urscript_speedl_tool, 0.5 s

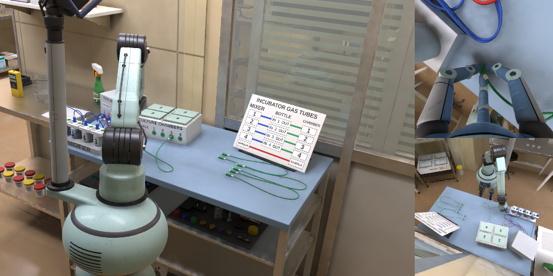R -336 870 1725, -25 96 8, 91 26 -33, 11, tips 0 -16 145, 10 5 146, -11 5 146. Base. Camera 897, 2 42 91, 100 -5 0

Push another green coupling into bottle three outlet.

speedl(in_tool([-0.001, -0.008, -0.028, 0.00, 0.00, -0.02]), a=5)
rq_move(255)
set_thumb([0.000, 0.006, -0.004])
set_index([-0.012, -0.004, -0.009])
set_middle([0.012, -0.005, -0.008])
set_base([0.000, 0.000, 0.000])
